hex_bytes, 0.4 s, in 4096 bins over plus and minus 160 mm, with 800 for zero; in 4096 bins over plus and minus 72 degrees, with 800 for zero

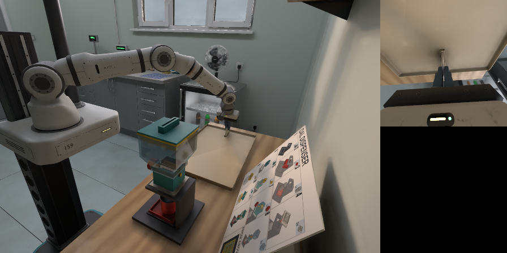R 234 450 993, 17 93 33, -88 0 47, 3. Base. Camera 1322, 2 42 91, 100 -4 0

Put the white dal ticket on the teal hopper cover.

79C7FD41F800800800FFB800800800
